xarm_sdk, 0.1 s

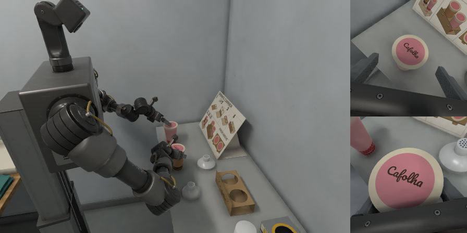R 471 152 92, 54 54 -64, 70 -71 0, 84. L 462 386 185, 62 28 -73, 41 -91 0, 110. Base. Camera 177 -792 863, 26 84 -47, 95 -32 -4
right.set_servo_cartesian([471.2, 152.1, 92.4, 179.7, -50.0, 45.0])
right.set_gripper_position(650)
left.set_servo_cartesian([461.9, 386.2, 185.2, 179.9, -42.7, 24.1])
left.set_gripper_position(849)
base.move(0.0, 0.0, 0.0)

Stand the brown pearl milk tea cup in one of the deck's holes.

right.set_servo_cartesian([473.5, 148.7, 105.2, 179.7, -50.0, 45.0])
right.set_gripper_position(573)
left.set_servo_cartesian([461.9, 386.4, 185.4, 179.9, -42.7, 24.1])
